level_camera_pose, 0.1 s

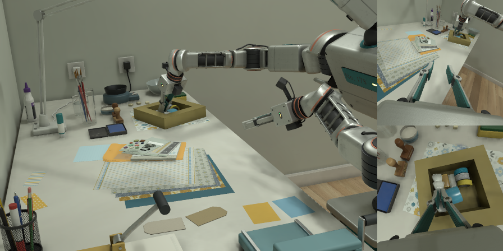R -141 553 1915, -34 84 41, 77 0 64, 6. L 173 464 1403, -64 41 66, 72 1 69, 40. Camera 605, -2 31 95, 100 6 0
R465638729466584541577500564006 L543616601436541566572501569040

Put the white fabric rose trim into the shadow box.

R465639729466584541577500564007
